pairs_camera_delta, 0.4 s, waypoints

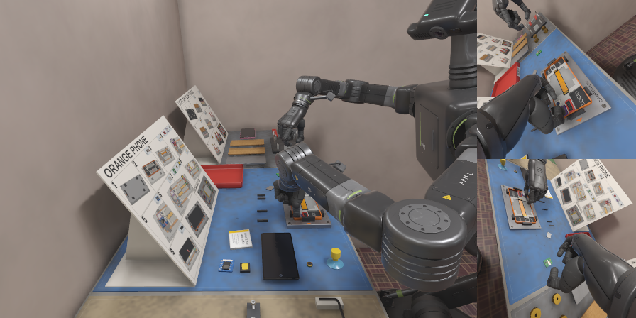R 195 -47 1078, 6 93 37, -74 29 -61, 15, tips 18 26 106, 17 68 108, 7 44 74, -10 40 66, -21 39 59. L 155 148 840, 5 93 37, -5 37 -93, 6, tips 18 -32 106, 18 -62 108, 6 -44 74, -10 -40 66, -22 -39 59. Base. Camera 470, -5 -93 -37

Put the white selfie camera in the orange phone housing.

R: position x=+0 y=+0 z=+0 grip=+1 thumb thumb_x=+0 thumb_y=+0 thumb_z=+0 index index_x=+0 index_y=+0 index_z=+0 middle middle_x=+0 middle_y=+0 middle_z=+0 ring ring_x=+0 ring_y=+1 ring_z=+0 little little_x=+0 little_y=+0 little_z=-1 | L: position x=-1 y=+2 z=-4 rotation rx=+0.1 ry=-0.1 rz=+0.0 grip=+1 thumb thumb_x=+0 thumb_y=+0 thumb_z=+0 index index_x=+0 index_y=+1 index_z=+0 middle middle_x=+0 middle_y=+0 middle_z=+0 ring ring_x=+0 ring_y=+0 ring_z=-1 little little_x=+0 little_y=+0 little_z=+0 | base forward=+0 left=+0 turn_left=+0.0
